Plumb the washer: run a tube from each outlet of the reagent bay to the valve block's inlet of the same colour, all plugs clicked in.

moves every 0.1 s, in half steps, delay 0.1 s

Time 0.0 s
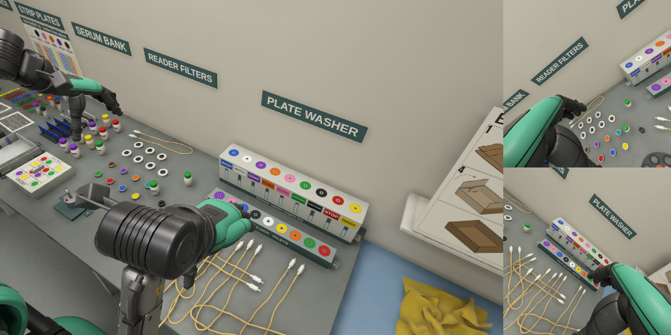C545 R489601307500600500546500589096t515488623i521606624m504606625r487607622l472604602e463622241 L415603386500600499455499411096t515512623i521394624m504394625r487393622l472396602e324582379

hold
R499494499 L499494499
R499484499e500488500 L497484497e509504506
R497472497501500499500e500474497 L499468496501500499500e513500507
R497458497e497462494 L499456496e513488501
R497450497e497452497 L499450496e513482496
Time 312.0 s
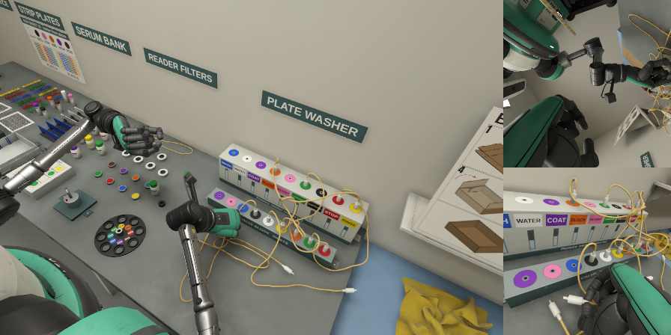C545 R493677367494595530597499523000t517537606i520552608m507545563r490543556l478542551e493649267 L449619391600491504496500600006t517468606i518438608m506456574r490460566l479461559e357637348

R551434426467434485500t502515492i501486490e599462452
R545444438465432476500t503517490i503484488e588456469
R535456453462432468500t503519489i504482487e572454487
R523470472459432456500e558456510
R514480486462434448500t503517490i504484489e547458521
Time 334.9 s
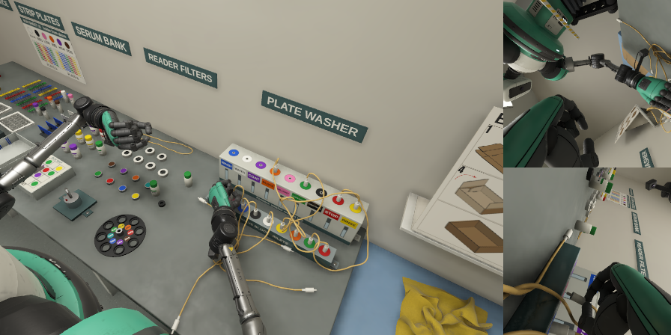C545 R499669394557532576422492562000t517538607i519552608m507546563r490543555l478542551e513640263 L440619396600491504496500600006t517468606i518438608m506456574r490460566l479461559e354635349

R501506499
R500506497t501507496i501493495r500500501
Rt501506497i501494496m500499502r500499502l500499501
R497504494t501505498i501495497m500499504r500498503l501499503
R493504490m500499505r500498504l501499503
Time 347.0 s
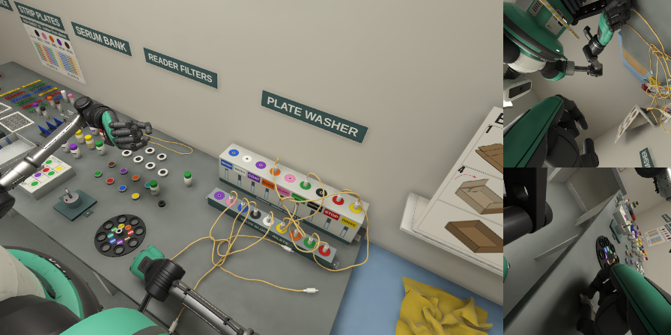C545 R450687335517594530412500548002t518534607i518558608m506545563r490542556l478542551e529626261 L440619396600491504496500600006t517468606i518438608m506456574r490460566l479461559e354635349

Rt500498500i500502500
Rt500497500i499504500m500500501r500500501l500500501
Rm500499505r500500503l500498504
Rm500499506r500499503l500499503
R500496500i500501500m500500506r500499506l501498505
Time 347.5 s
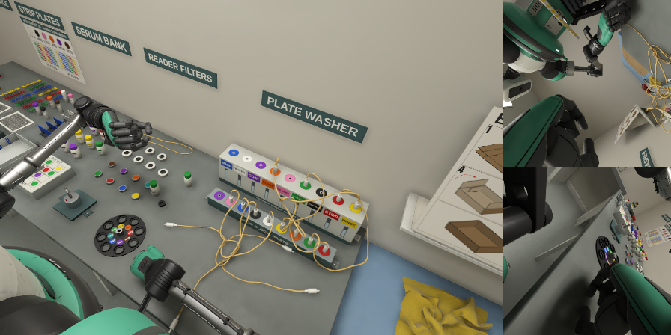C545 R450687335517594530412500548007t518531607i518563608m506544566r490541558l478541553e529626261 L440619396600491504496500600006t517468606i518438608m506456574r490460566l479461559e354635349

R500492500m500500506r500499505l500500503
R501484501m500500502r500500504l500500503
R504474504m500500502r500500502l500500502
R516458507501500501500m500500502r500500502
R531440508503502503500r500500502
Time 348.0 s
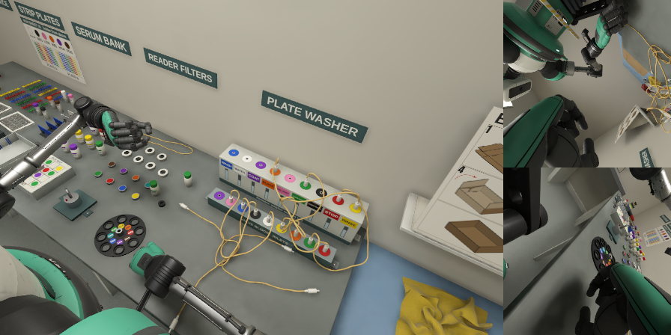C545 R450683335517594530412500548007t518531607i518563608m506544572r490540564l478540558e530625261 L440619396600491504496500600006t517468606i518438608m506456574r490460566l479461559e354635349

R555434507504506504500m500500502l501500501
R574440503507510507500
R588446500510512510500
R593448500511514511500l500499501
R596454500511514511500
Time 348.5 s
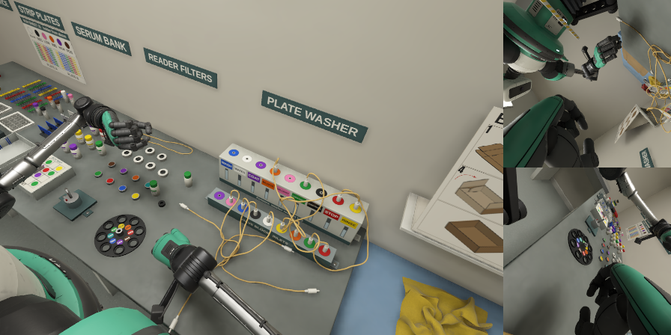C545 R468667337513593535416491554008t518531607i518563608m506544574r490540566l479540559e539612251 L440619396600491504496500600006t517468606i518438608m506456574r490460566l479461559e354635349

R598464498511514511500
R600480498513516513500
R602496500514518514500
R588504500513516513500
R564506498509512508500
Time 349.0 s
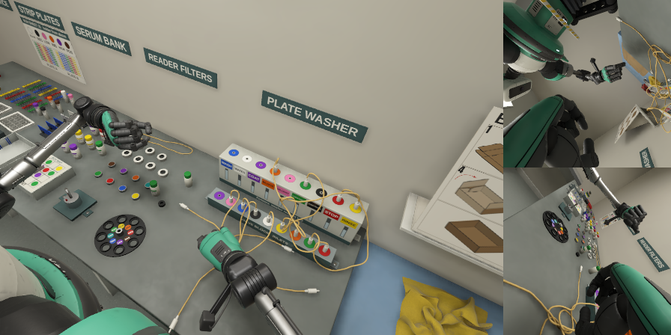C545 R493660336508589545427475563008t518531607i518563608m506544574r490540566l478539560e542596231 L440619396600491504496500600006t517468606i518438608m506456574r490460566l479461559e354635349

R544506498506508506500
R535506498506506506500
R537506500506506506500
R538504501506508506500
R540508503506508506500
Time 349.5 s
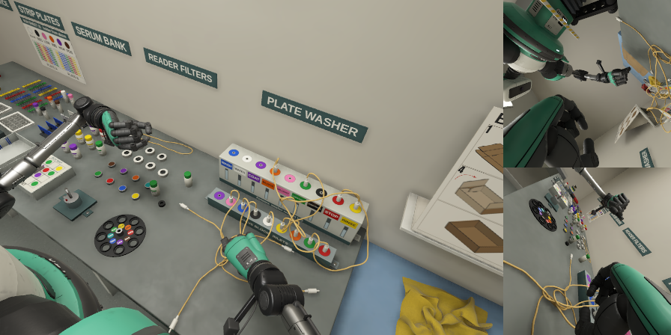C545 R506662336506587550434466567008t518531607i518563608m506544574r490540566l478539560e541591225 L440619396600491504496500600006t517468606i518438608m506456574r490460566l479461559e354635349

R541512504506508506500
R542514506507506507500
R541512507507506507500
R544516513509508506500
R555530527509510506500
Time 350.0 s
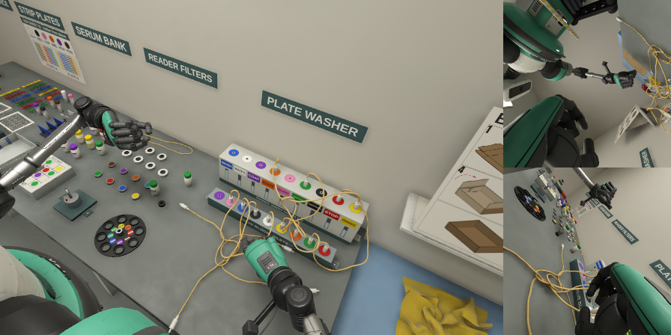C545 R515664338504584554439459569008t518531607i518563608m506544574r490540566l478539560e539596222 L440619396600491504496500600006t517468606i518438608m506456574r490460566l479461559e354635349

R558538535507510507500
R545532531506508506500
R528520520506506503500e484544507
R511508508e489526500
R501502501
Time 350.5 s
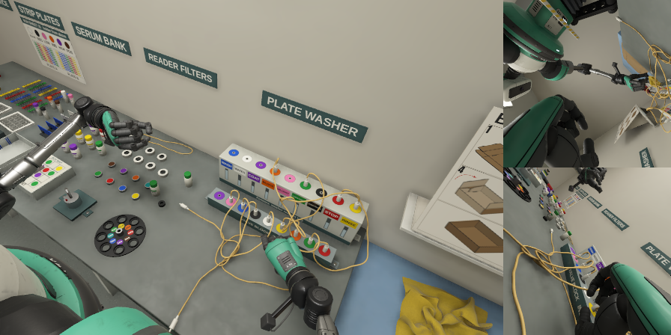C545 R527672344504581558446453570008t518531607i518563608m506544574r490540566l478539560e536609225 L440619396600491504496500600006t517468606i518438608m506456574r490460566l479461559e354635349

hold
hold
Rt502501500i500502501m500500501
Rt520511502i499511508m499499510r500499504
Rt539527497i499541510m498519540r499504528l500499509
Rt544544485i503564497m497568549r494541552l494516537
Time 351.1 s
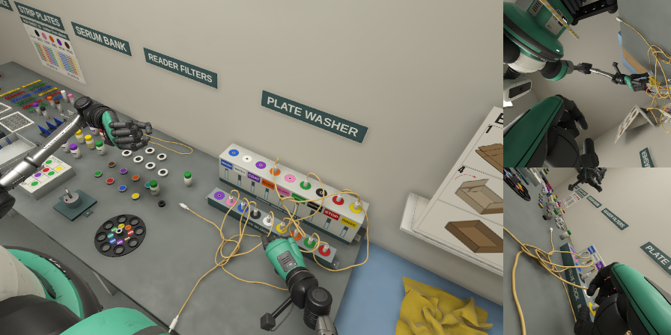C545 R527672344504581558446453570006t530536609i517571614m506543581r490539569l479539560e536610225 L440619396600491504496500600006t517468606i518438608m506456574r490460566l479461559e354635349

Rt527553472i508558486m499600521r491593534l483557541
Rt502549468i508534484m500589486r491597501l478580515
Rt489531479i506512491r498563478l486562492
Rt490513491i502502498r502517489l497526487
Rt495497504i496484513m500488509r502500500l501505496
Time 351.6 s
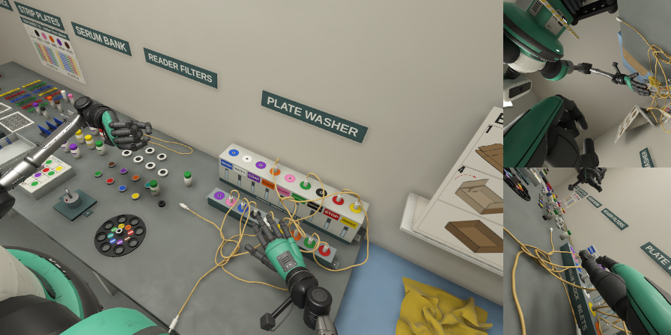C545 R527672344504581558446453570028t563600575i525637603m504650606r481639603l459612595e536610225 L440619396600491504496500600006t517468606i518438608m506456574r490460566l479461559e354635349

Rt496482511i491453525m499443522r502469518l502487508
Rt487468513i493423521m501404498r505420508l509449511
Rt475458506i497432509m502412463r507407470l516426484
Rt470459495i500455497m502452450r505437448l515441461
Rt479473494i501483496r503479458l511475460
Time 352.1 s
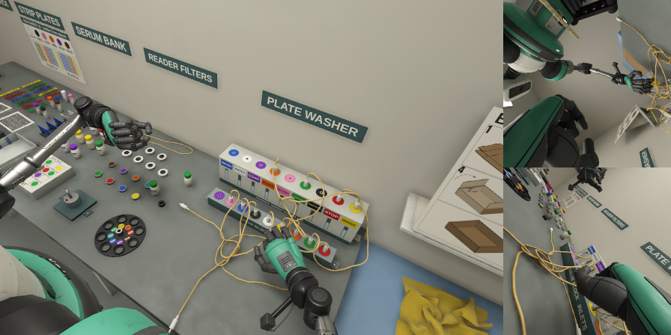C545 R527672344504581558446453570000t544573588i517566629m505557606r487561609l466563601e536610225 L440619396600491504496500600006t517468606i518438608m506456574r490460566l479461559e354635349

Rt488486497i500495499m501499490
Rt495497498i501496499m500500497r500500495l501500493
R500502503t497497498r500500498
R501508507i500498500
R503514517t499499499
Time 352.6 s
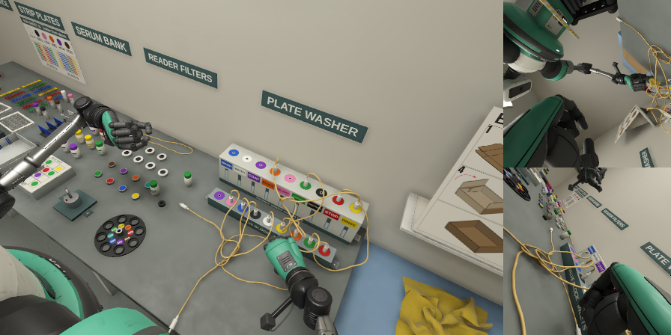C545 R527672345504581558446453570000t522545581i518548624m506544574r490540566l478538559e535611225 L440619396600491504496500600006t517468606i518438608m506456574r490460566l479461559e354635349

R504522527e490534524
R502526535
R496526538
R489520540
R482516541
